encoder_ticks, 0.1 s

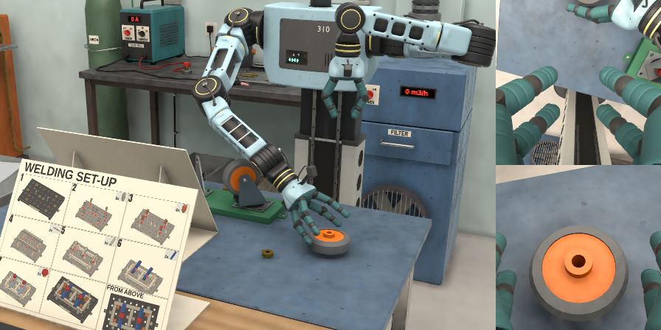R joints 53 4 -87 61 -90 22 -129, 497 185 860, 20 79 -57, 97 -25 0, 112, tips 18 -66 131, 19 65 131, -19 65 131, -19 -65 131. L joints 94 56 -78 124 -80 101 -4, 381 180 1117, 0 0 -100, 30 -95 0, 32, tips 19 24 131, 19 -24 131, -19 -24 131, -19 24 131. Torso joints 769. Base. Camera 1848 592 1495, -86 -39 -33, -42 91 1
2649,2099,1059,2746,1019,2299,577,112,18,-66,131,19,65,131,-19,65,131,-19,-65,131,3115,2682,1158,3456,1139,3199,2008,32,19,24,131,19,-24,131,-19,-24,131,-19,24,131,769,0,0,2048

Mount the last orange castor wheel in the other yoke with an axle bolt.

2620,2040,1088,2650,1065,2304,480,96,18,-54,131,19,53,131,-19,54,131,-19,-53,131,3115,2681,1159,3456,1140,3198,2009,32,19,24,132,19,-24,131,-19,-24,132,-19,24,132,769,0,0,2048
